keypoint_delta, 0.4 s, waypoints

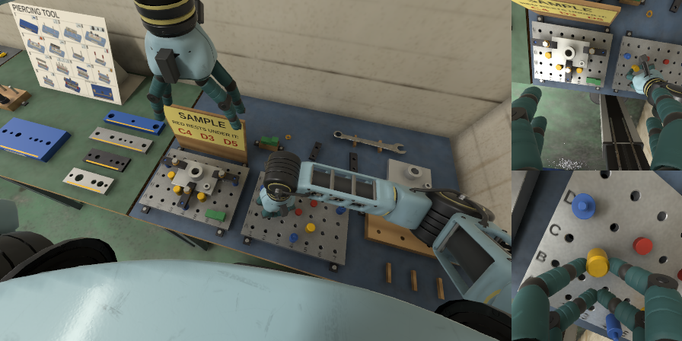R 56 576 197, 2 100 2, 96 -2 28, 17, tips 19 -16 131, 19 18 131, -19 6 127, -19 -6 127. L -95 258 261, 0 100 0, 99 0 -15, 112, tips 19 66 131, 19 -66 131, -19 -66 131, -19 66 131. Base. Camera 634, 0 87 49, 100 0 0

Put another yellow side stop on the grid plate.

R500510500513499505485500496t500512495i500480492m500493497r500507497 L500500500 B500500500
